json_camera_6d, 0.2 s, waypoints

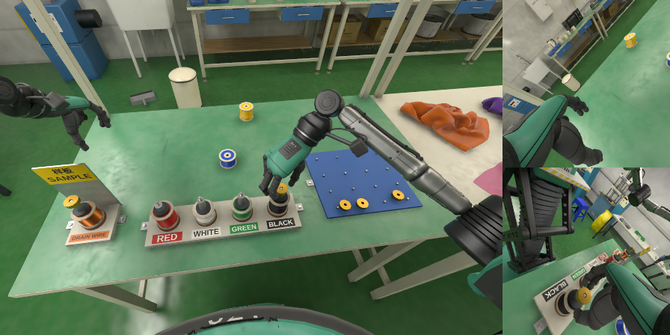R 75 51 541, -1 63 77, -84 41 -35, 43, tips 15 16 124, 24 74 125, 6 74 125, -10 41 66, -22 39 60. L -419 -90 585, 0 62 78, -16 77 -61, 74, tips 15 -2 125, 23 -91 125, 7 -91 125, -10 -40 66, -22 -39 59. Base. Head -8 49. Camera 569, 1 -63 -78
{"right": {"position": [0.075, 0.051, 0.541], "rotation": [0.541, 0.654, -0.530, -0.841, 0.413, -0.349], "gripper": 0.043, "thumb": [0.015, 0.016, 0.124], "index": [0.024, 0.074, 0.125], "middle": [0.006, 0.074, 0.125], "ring": [-0.010, 0.041, 0.066], "little": [-0.022, 0.039, 0.060]}, "left": {"position": [-0.419, -0.090, 0.585], "rotation": [0.987, 0.130, -0.097, -0.162, 0.772, -0.614], "gripper": 0.074, "thumb": [0.015, -0.002, 0.125], "index": [0.023, -0.091, 0.125], "middle": [0.007, -0.091, 0.125], "ring": [-0.010, -0.040, 0.066], "little": [-0.022, -0.039, 0.059]}, "base": [0.000, 0.000, 0.000], "head": [-0.135, 0.848]}

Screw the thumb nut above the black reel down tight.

{"right": {"position": [0.075, 0.051, 0.541], "rotation": [0.600, 0.621, -0.504, -0.800, 0.460, -0.386], "gripper": 0.017, "thumb": [0.015, 0.032, 0.124], "index": [0.024, 0.062, 0.126], "middle": [0.006, 0.061, 0.125], "ring": [-0.010, 0.041, 0.066], "little": [-0.021, 0.039, 0.060]}, "left": {"position": [-0.418, -0.089, 0.584], "rotation": [0.987, 0.130, -0.097, -0.162, 0.772, -0.615], "gripper": 0.074, "thumb": [0.015, -0.002, 0.125], "index": [0.023, -0.091, 0.125], "middle": [0.007, -0.091, 0.125], "ring": [-0.010, -0.040, 0.066], "little": [-0.021, -0.039, 0.058]}, "base": [0.000, 0.000, 0.000], "head": [-0.137, 0.846]}
